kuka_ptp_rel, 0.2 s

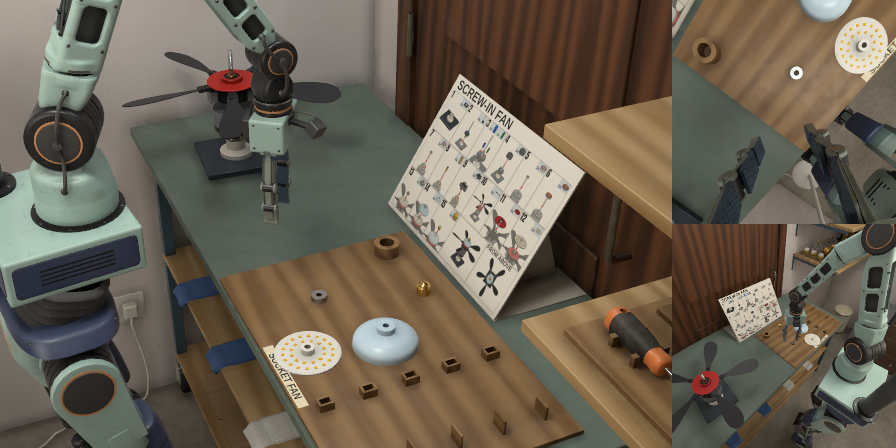R joints 28 15 21 134 -9 33 43, 363 -44 172, 0 1 -100, -68 -74 -1, 60. Torso joints 433. Base. Camera -299 -1432 1122, 41 73 -54, 87 -49 -1

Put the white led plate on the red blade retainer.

PTP_REL {A1 5.26, A2 2.35, A3 -4.08, A4 0.59, A5 -0.30, A6 -2.96, A7 -4.09}
